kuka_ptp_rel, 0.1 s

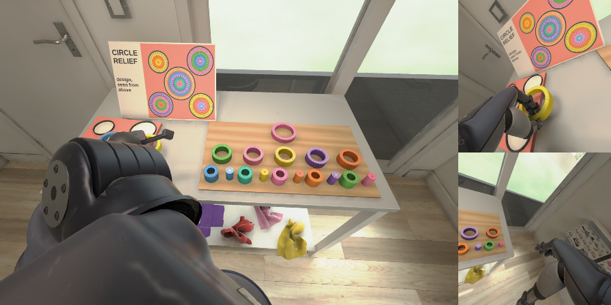R joints 91 34 -64 117 -115 105 -108, 498 -100 347, 0 0 -100, 100 0 0, 96, tips 15 -12 123, 21 106 124, 4 106 125, -13 107 122, -28 104 102. L joints -46 9 55 139 12 -77 46, 163 551 74, 5 10 -99, -28 -95 -11, 7, tips 15 -36 124, 24 -56 126, 7 -59 125, -10 -43 56, -22 -42 51. Torso joints 704. Base. Head 49 52. Camera 99 57 609, 40 47 -79, 75 -66 0

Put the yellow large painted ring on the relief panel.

R: PTP_REL {A1 0.05, A2 -0.06, A3 0.00, A4 -0.02, A5 0.02, A6 0.05, A7 0.03}
L: PTP_REL {A1 -0.90, A2 -2.06, A3 2.04, A4 -0.14, A5 0.15, A6 0.29, A7 0.81}
L: GRIP(0.0)
